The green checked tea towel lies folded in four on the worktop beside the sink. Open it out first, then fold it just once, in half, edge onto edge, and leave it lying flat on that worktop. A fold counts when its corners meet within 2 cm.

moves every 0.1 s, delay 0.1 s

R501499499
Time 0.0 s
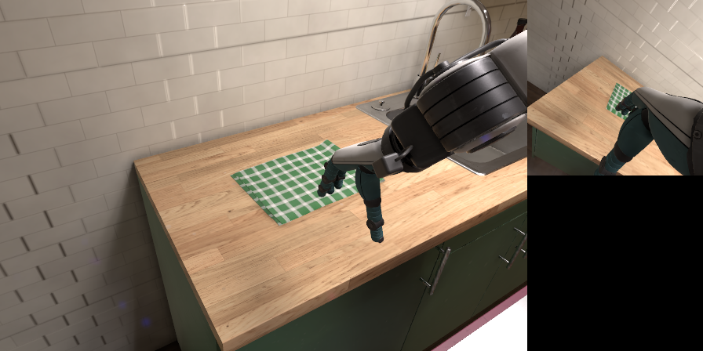C535 R528588354500600500451500587096t515488623i521606624m504606625r487607622e632502349

Rm500498500
Ri498500500m500481499r500489501
Ri496500500m500456485r500458494
Ri495500500m502445462r502437467
Rm502458456r503449447
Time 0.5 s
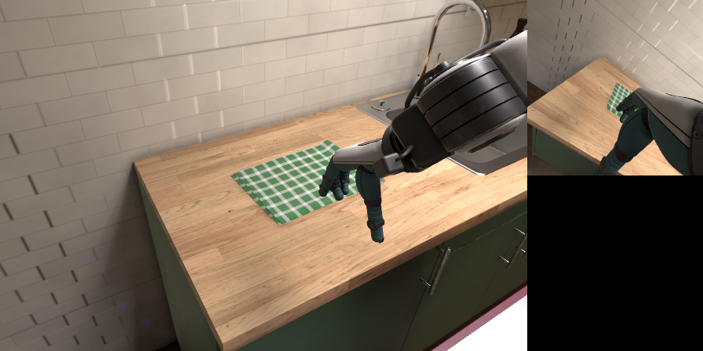C535 R528588354500600500451500587086t515488623i518605624m504573618r487578620e632502349

Ri498500500m502482469r502477457
Rr501496479
Rm500499494r500499493
Rt500501500i500499500m500500495r500500495
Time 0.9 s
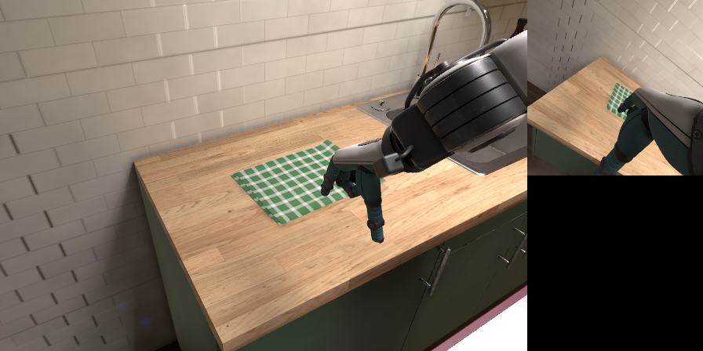C535 R528588354500600500451500587072t515488623i516605624m506544579r490540571e632502349

R499500505500498500500t500512501i500489501
R497503515500494499500t500514501i500488501
R495507527499489498500t500515501i500485501
R493510536498485498500t500513500i500486500
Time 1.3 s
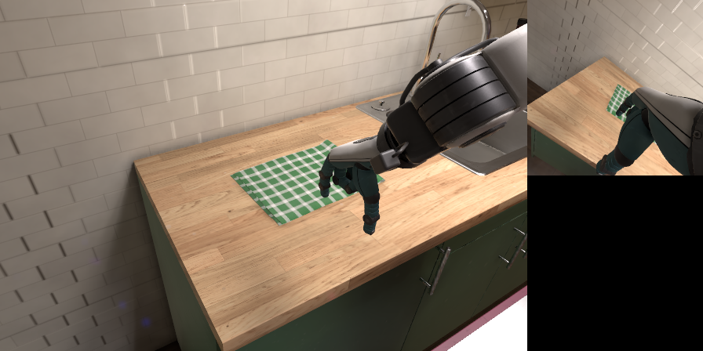C535 R527590358501600500446501584054t515500624i516594625m506544574r490540567e632502350

R492512542498483498500t500513500i500487500
R491512542498483498500t500513500i500488500
R491512542498483498500t500512500i500489500
R491512543498483498500t500509500i500495500
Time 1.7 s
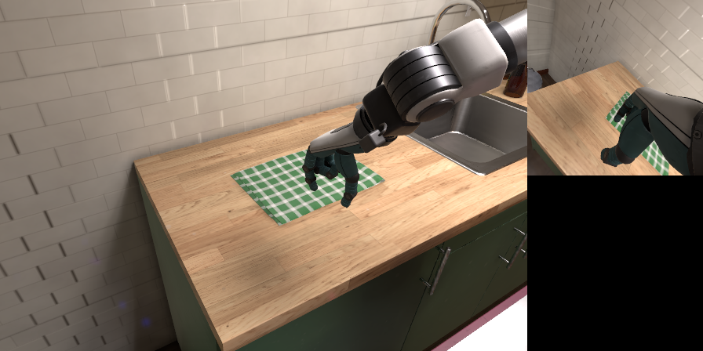C535 R524595375505600497428506569031t515515624i516578625m506544574r490540566e631502353

R491512543498482498500t500502500i500496500
R491512543498482498500t500502500i499498500
R491512542499482498500t500502499i500496499r500500499
R490514541499482498500t501512498i501487498m500500498r500500497
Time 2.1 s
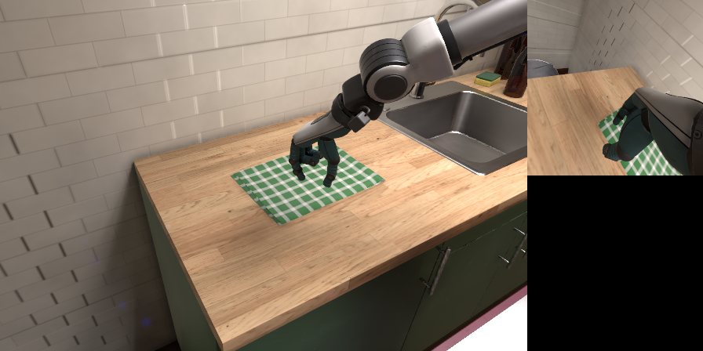C535 R520601393510599496413510549022t515521624i515572625m506544574r490540566e624504360

R489516541499482499500t500504499i500496499m500500499r500500499
R488518542499482499500t501509498i501491498m500500498r500501498
R487519541499482499500t499494501i499507501m500500501r500500502
R486521539499482499500
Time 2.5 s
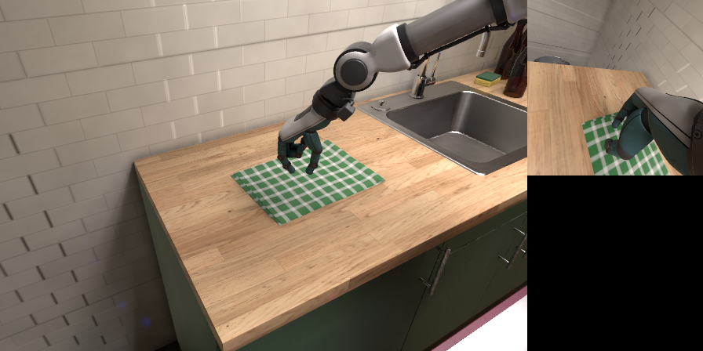C535 R515608411513599497404513525009t516529623i516563624m506544572r490541564e616509375

R485523538500482500500m500500502
R484525538500482500500
R484525536500483500500
R484525535500483500500
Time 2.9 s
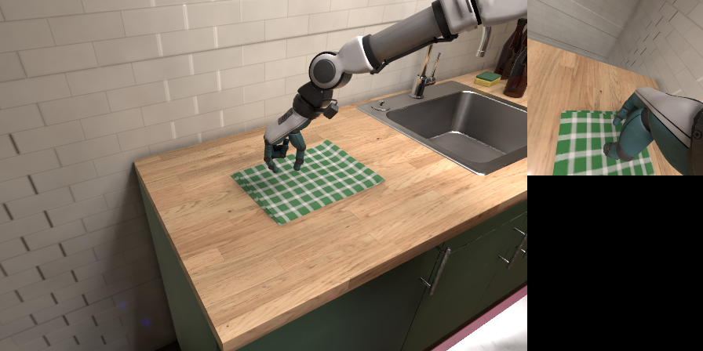C535 R508618427514599500401514500020t515522624i515571625m506544574r490540566e608519395

R486521529500486501500
R490516522500490501500
R495507512500494501500
R498503505
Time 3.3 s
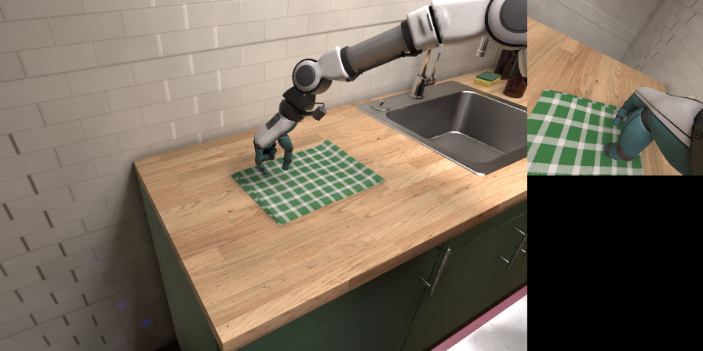C535 R503627439514599502403514482020t515522624i515571625m506544574r490540566e603532411

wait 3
R500498499
hold
R500497498
R500496498
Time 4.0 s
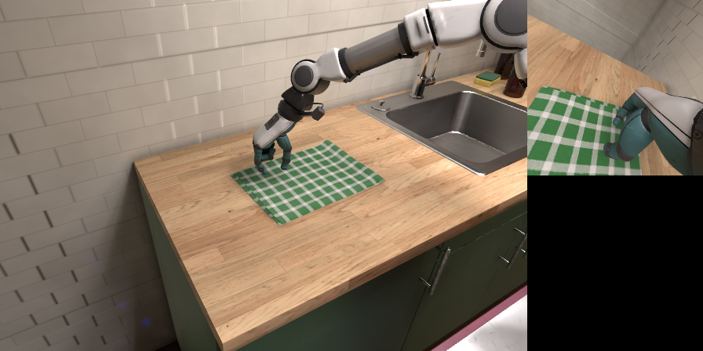C535 R503627439513599502403513481020t515522624i515571625m506544574r490540566e602534413

R500497498
hold
hold
R501505499
R501511499
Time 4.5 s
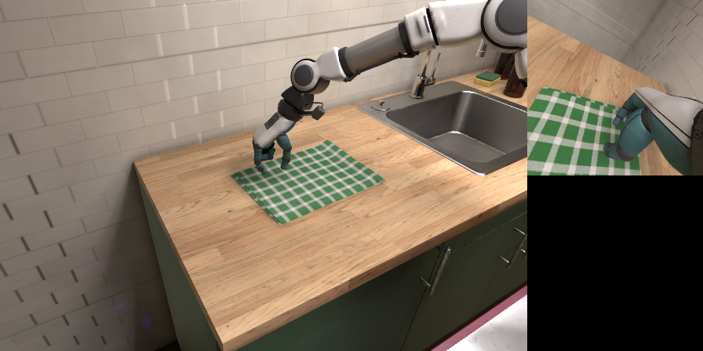C535 R503626439513599502403513481020t515522624i515571625m506544574r490540566e602534412

R501514499
R501512499
R501511499
R500508499
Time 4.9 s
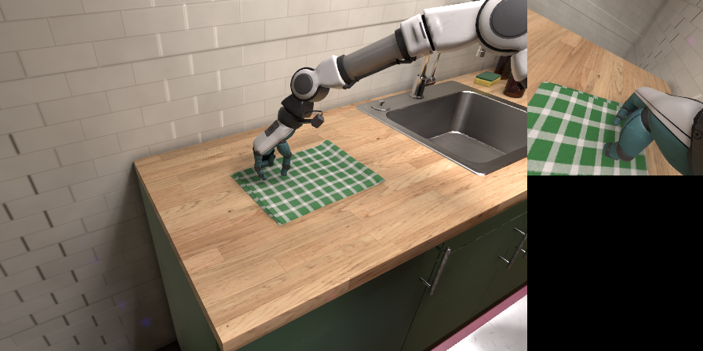C535 R503632439513599502403513481020t515522624i515571625m506544574r490540566e602535414

R500505499
hold
hold
R491500498
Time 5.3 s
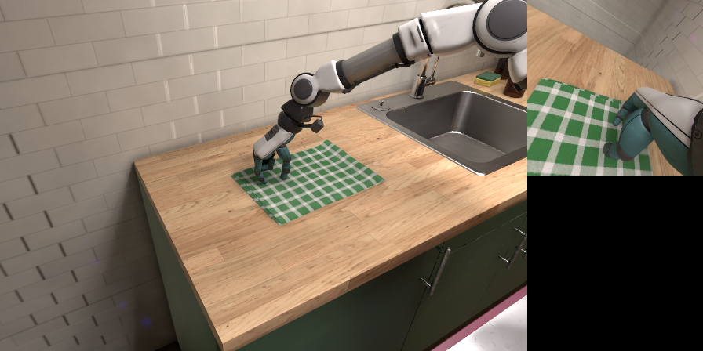C535 R503634439513599502403513481020t515522624i515570625m506544574r490540566e601536414

R480500496i499501501
R472500493i499502501
R468500492i499504501
R465501492
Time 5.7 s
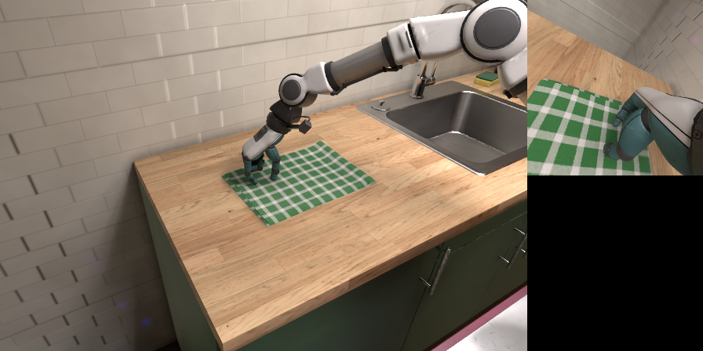C535 R494634438513599502403513481019t515522624i515569625m506543574r490540566e596540414

R465500492i499505501
R466500492i499506501
R466500492
R465501492
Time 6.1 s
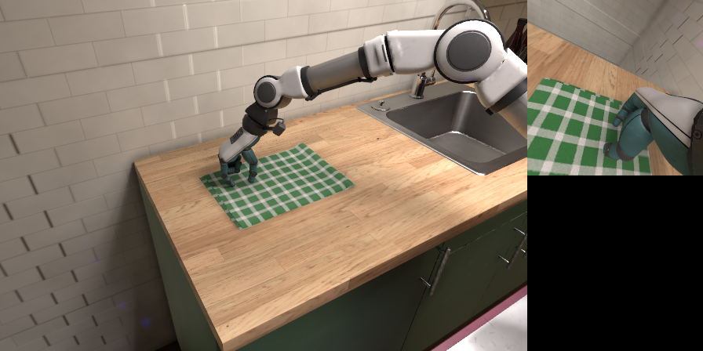C535 R480634435513599502403513481020t515522624i515570625m506543574r490540566e586548411

R466501492i500505500
R466501492
R466501492i500506501
R471500493
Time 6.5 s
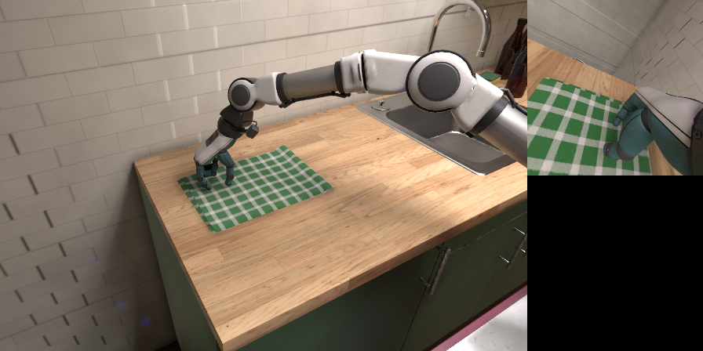C535 R466634432513599502403513481020t515522624i515571625m506544574r490540566e575559407

R479501495
R488501497
R496501498
hold
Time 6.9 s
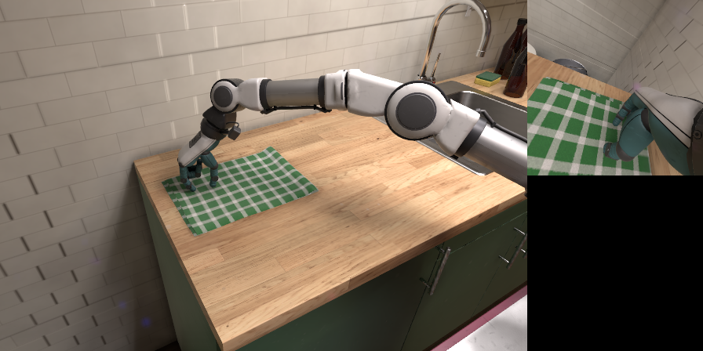C535 R458634431513599502403513481021t515522624i515571626m506544574r490540566e566571404

hold
R501491499
R501482497500499499500
R502476490500495500500i499501500
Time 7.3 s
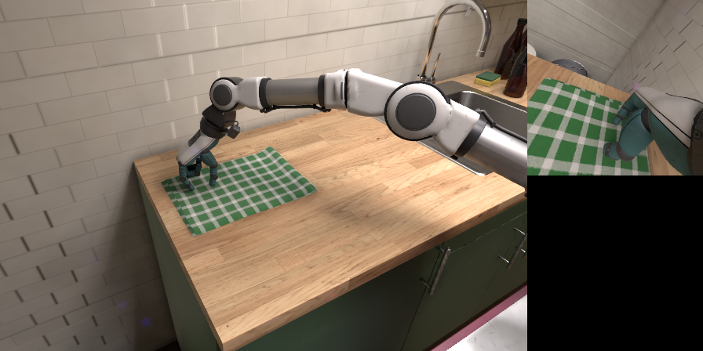C535 R458632431513599502403513481022t515522624i515575626m506544574r490540566e566571403

R503477482500491502500i500497499
R505485474499487503500i500496499
R506494470498485503500
R505500469498484503500
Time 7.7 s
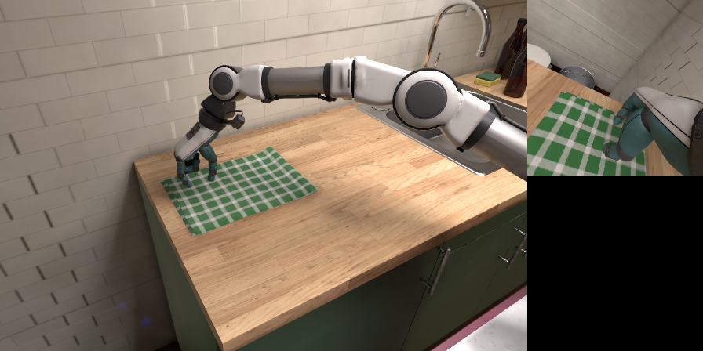C535 R459625423510599503406511467021t515522624i515572625m506544574r490540566e568565402

R505500467498483503500
R505501467498483503500
R506501468498484503500
R505501468498484503500
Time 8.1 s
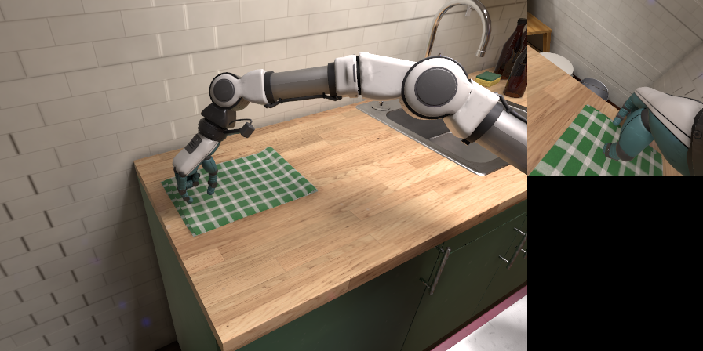C535 R461626410505600503416506446021t515522624i515572625m506544574r490540566e571561403

R505500469498484503500
R504500474498486503500
R504500480498489502500
R503500489499494501500
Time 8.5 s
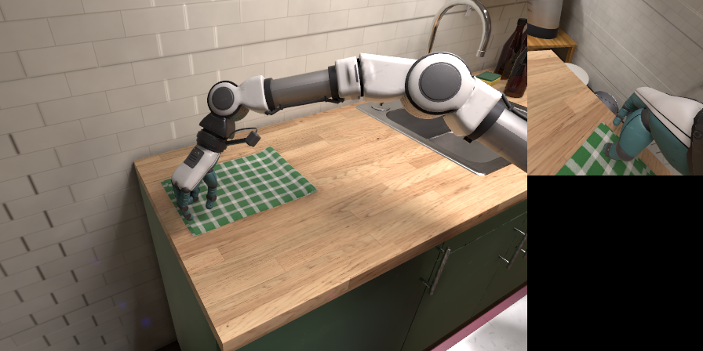C535 R462627398501600501429501429021t515522624i515572625m506544574r490540566e571560404

R502499495
R501498499
hold
hold
hold
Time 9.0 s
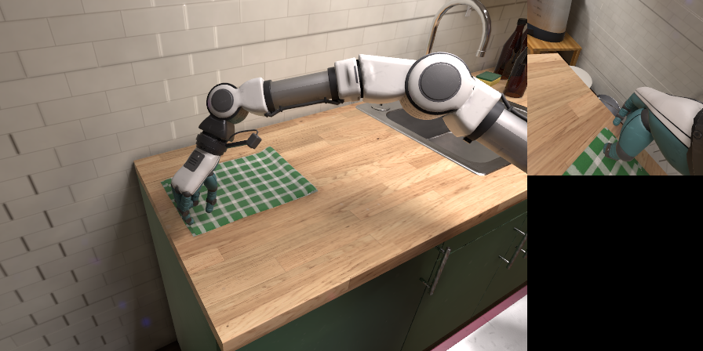C535 R462627396500600500432500427021t515522624i515572625m506544574r490540566e571560404

hold
R502499500
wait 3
R500505499
R499511498
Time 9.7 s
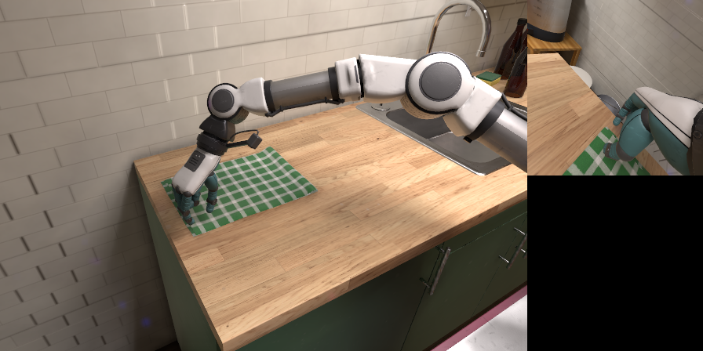C535 R463627396500600500432500427021t515522624i515572625m506544574r490540566e572560404

R499513498
R499511498
R500509499
R500508499
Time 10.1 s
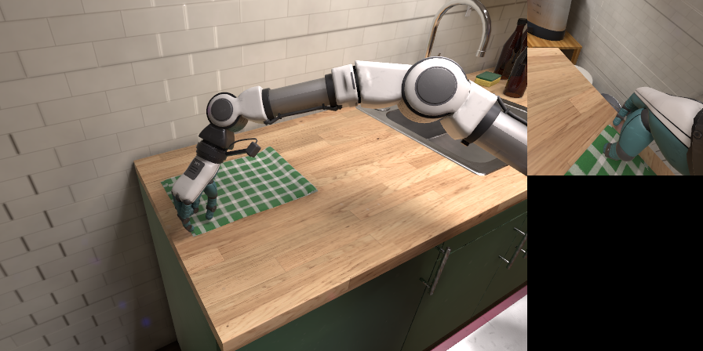C535 R462633396500600500432500427021t515522624i515572625m506544574r490540566e571563404

hold
hold
R501500500t500503500i500497500r500500499
Rt501507499i501493499m500500498r500500498
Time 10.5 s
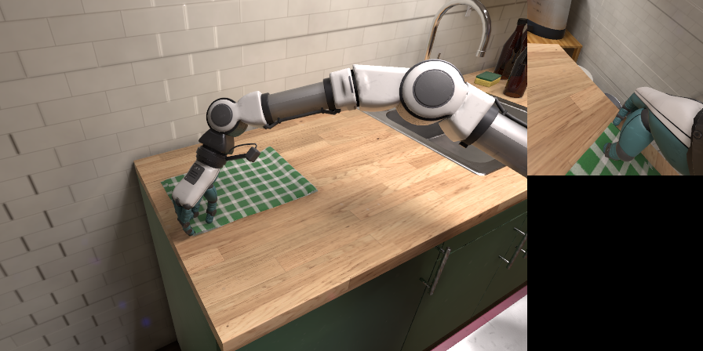C535 R462635396500600500432500427021t515522624i515572625m506544574r490540566e570564404

Rt501512498i501488498m500500497r500500497
Rt501516496i502484496m500500497r500500497
Rt501515496i501487496m500500497r500500497
Rt501511497i501490497m500500497r500500497
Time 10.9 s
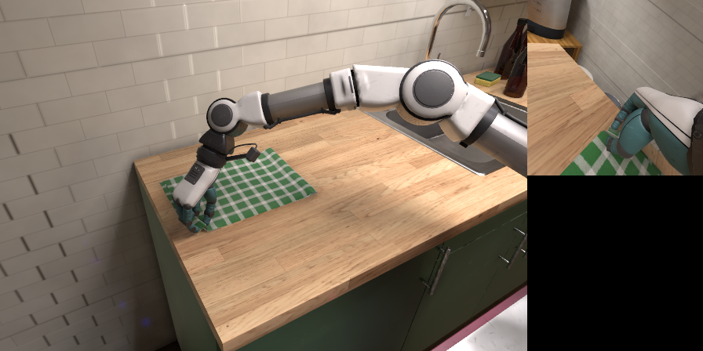C535 R462635396500600500432501427002t516534622i517559623m506543571r490540563e570564405

R501498499t501508498m500500497r500500497
R501492500i501493498m500500497r500501497
R502486502t500508499i501492498m500500497r500501497
R506482507t500509498i501491497m500500497r500501497
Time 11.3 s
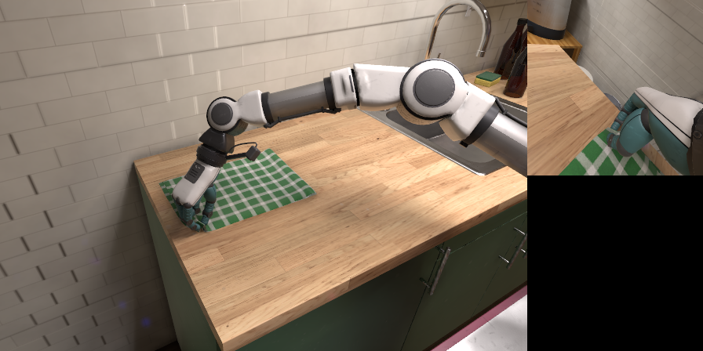C535 R462633396500600500432500427000t516537621i516557623m506544567r490541559e570563405

R510480513m500500497
R511481514t501510497i502490497r500501498
R508485511m500501498
R505491506i502489497r500502499
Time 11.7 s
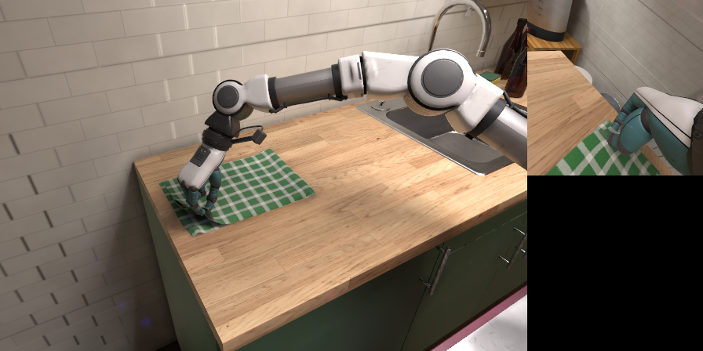C535 R465627401500600500432500427000t516538622i516557624m506544564r490542556e573560406

Rt501511497i502488496m500501499
hold
Rt501512496i502487495
R501498501
R503492509500501500500
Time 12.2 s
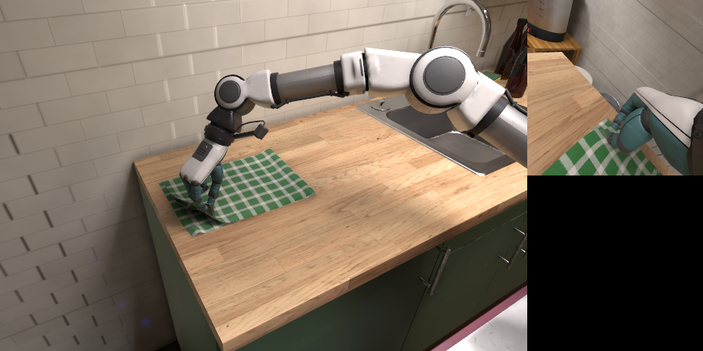C535 R466625402500600500432500427000t516539623i517556624m506545563r490543556e574559407

R505484519500502500500
R507475532500503500500
R508471541500503501500
R510472549501504502500
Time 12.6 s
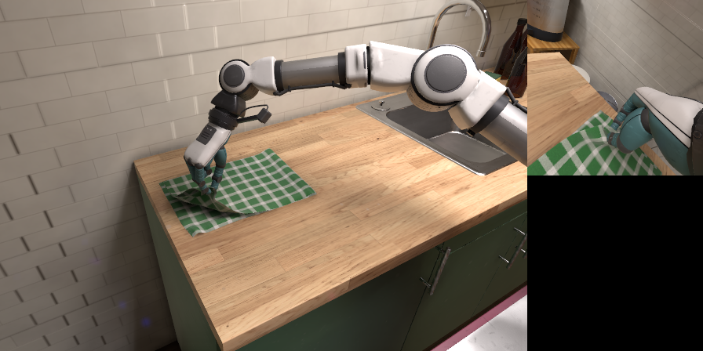C535 R468619412500600500430500429000t516539623i517556624m506545563r490544556e576559409

R511475552502504502500
R512482554503505503500
R512488555503505505500
R512497555504505506500
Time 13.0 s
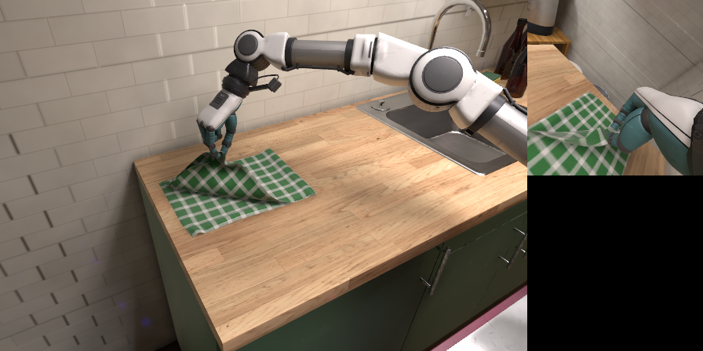C535 R472610434496600503425499433000t516539623i517556624m506545563r490544556e578561414

R512503556505505506500
R511512552505505505500
R511520550505505505500
R511527549505504506500
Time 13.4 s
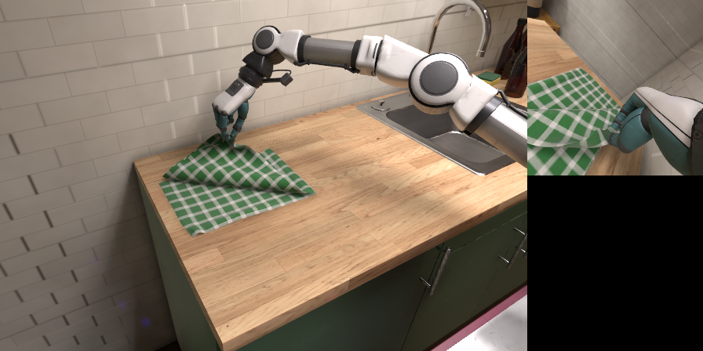C535 R476613457489599509421497439000t516539623i517556624m506545563r490544556e582566421

R512529547505504506500
R516529545504504504500
R522526543502505502500t501512496
R531520541500506499500
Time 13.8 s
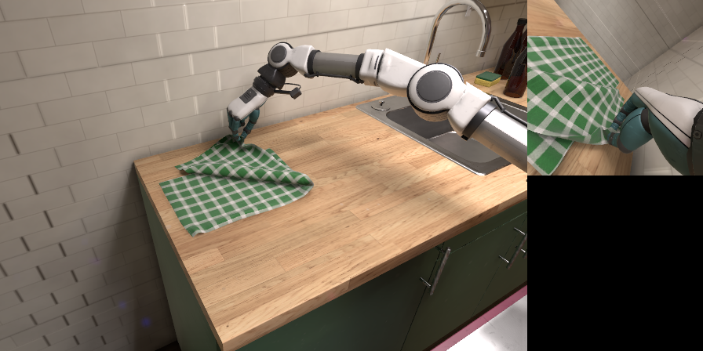C535 R481626477483597516418495443000t515539623i517556624m506545563r490544556e586574430

R539514537498506497500
R546509531494506494500i501486495
R550504524491506492500
R555500519490506491500
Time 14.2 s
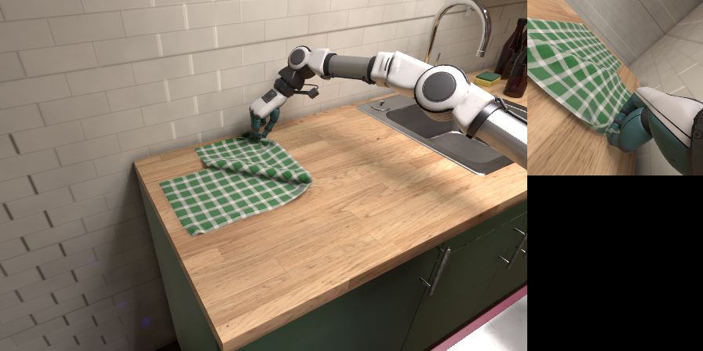C535 R498632492489599511413496451000t514539623i516556624m506545563r490544556e594577437

R556498514492505493500t502514495
R558498511494506495500i503486494
R558498507496506497500
R559498502498506498500
